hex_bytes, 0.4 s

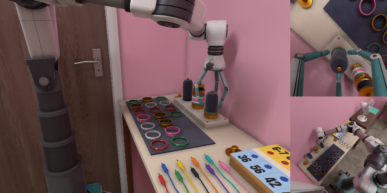R 271 327 845, 0 100 0, -50 0 87, 65, tips 0 -39 200, 34 19 199, -34 20 199. Base. Camera 416, -1 32 95, 100 4 0

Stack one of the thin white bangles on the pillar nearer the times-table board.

AB590A6097F980D7CDA478008138007ED7FF7FF8127EE7FF800800800
